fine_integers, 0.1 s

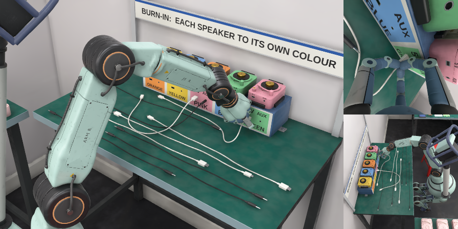R 601 -198 48, 62 -12 -77, 36 -84 42, 0, tips 0 -9 132, 5 3 130, -8 4 132. Base. Camera -481 -704 828, 67 50 -54, 60 -80 1
60070,-19829,4796,26141,7049,8648,18,0,-930,13211,498,273,13020,-813,450,13240,0,0,0

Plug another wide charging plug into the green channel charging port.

59819,-19834,4747,26136,7021,8662,0,0,-176,12762,-202,-124,12572,237,-97,12491,29,0,4
